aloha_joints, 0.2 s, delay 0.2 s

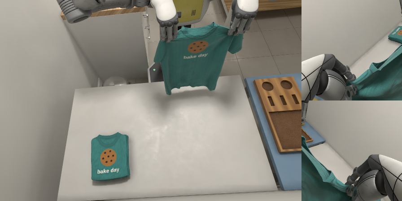R joints 100 67 -45 131 95 -99 78, 500 -130 448, 0 0 -100, 98 18 0, 0, tips 19 53 131, 27 63 136, 5 59 135, -11 54 132. L joints 106 65 -53 130 95 -95 81, 503 105 443, -1 0 -100, -99 17 1, 0, tips 20 -55 129, 27 -65 136, 6 -59 134, -11 -57 131. Torso joints 654. Base. Camera 1007 -203 938, -45 -3 -89, 9 99 -8
[1.843, 1.142, -0.932, 2.268, 1.651, -1.659, 1.414, 0.00, 0.020, -0.055, 0.129, 0.027, -0.065, 0.136, 0.006, -0.059, 0.134, -0.011, -0.057, 0.131, 1.742, 1.165, -0.792, 2.283, 1.649, -1.728, 1.360, 0.00, 0.019, 0.053, 0.131, 0.027, 0.063, 0.136, 0.005, 0.059, 0.135, -0.011, 0.054, 0.132, 0.654, 0.000, 0.000, 0.000]

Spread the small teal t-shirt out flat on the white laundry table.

[1.833, 1.149, -0.936, 2.324, 1.635, -1.657, 1.471, 0.00, 0.023, -0.082, 0.111, 0.021, -0.037, 0.123, 0.005, -0.050, 0.129, -0.011, -0.057, 0.131, 1.727, 1.174, -0.799, 2.330, 1.641, -1.727, 1.413, 0.00, 0.023, 0.086, 0.110, 0.020, 0.035, 0.123, 0.005, 0.046, 0.128, -0.011, 0.054, 0.131, 0.654, 0.000, 0.000, 0.000]
